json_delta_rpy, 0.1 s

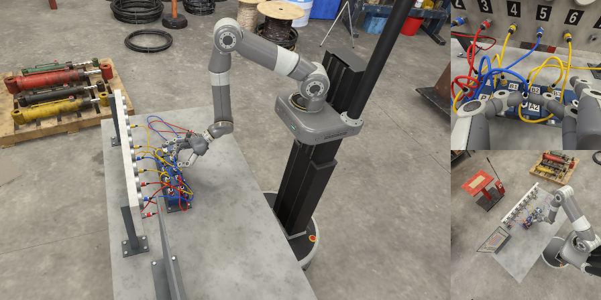R 610 -100 958, 82 3 -58, 6 -100 3, 7, tips 0 -17 158, 30 94 177, 0 14 162, -30 94 177. Base. Camera 836 868 1989, -32 -65 -69, -93 37 8

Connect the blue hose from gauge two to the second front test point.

{"arm": {"position": {"x": 0.5, "y": -0.1, "z": -4.1}, "grip": 0.00, "thumb": {"thumb_x": 0.0, "thumb_y": 2.0, "thumb_z": -1.0}, "middle": {"middle_x": 0.0, "middle_y": -3.0, "middle_z": -2.0}}}
